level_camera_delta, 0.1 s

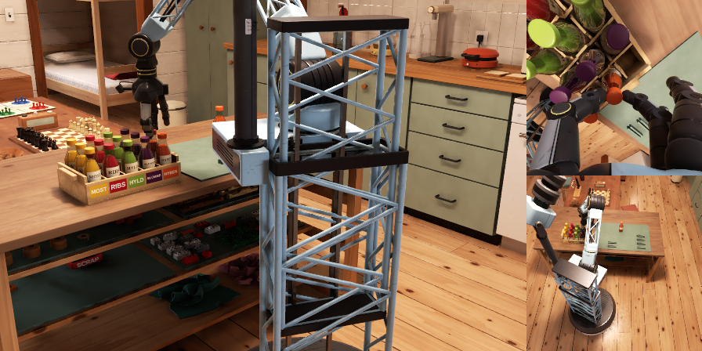R -367 499 1915, 0 100 8, 7 -8 99, 24, tips 0 -25 176, 30 95 176, 0 22 178, -30 95 176. Base. Camera 1464, 0 33 95, 100 0 0

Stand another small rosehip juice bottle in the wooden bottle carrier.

R501503501500500500501t500499500i500500500m500501500r500500500 B500500500
